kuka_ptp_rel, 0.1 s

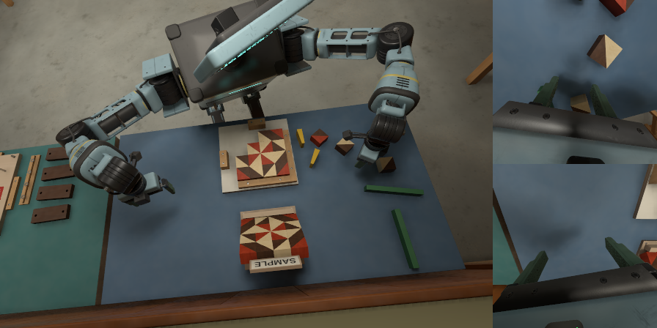R joints 142 67 -83 105 105 -112 41, 457 -381 171, -1 0 -100, 0 100 0, 110. L joints 150 51 -113 94 107 -90 82, 540 324 87, -4 2 -100, -68 73 4, 61. Torso joints 312. Base. Camera 784 -106 937, -39 5 -92, 32 94 -9

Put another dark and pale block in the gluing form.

R: PTP_REL {A1 -0.22, A2 0.10, A3 -0.11, A4 0.10, A5 -0.12, A6 0.22, A7 -0.07}
L: PTP_REL {A1 0.04, A2 0.73, A3 -1.08, A4 -3.17, A5 -0.34, A6 0.57, A7 3.54}
SET_torso({t1 1.7})
